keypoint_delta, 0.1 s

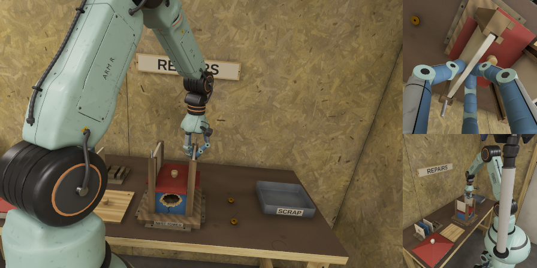R 1 373 741, 0 100 0, -100 0 2, 5, tips 0 -16 146, 5 5 145, -7 5 145. Base. Camera 610, 3 37 93, 100 -9 0

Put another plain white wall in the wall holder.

R500493500495501500505501500t500515492i485489489m515491490 B500500500
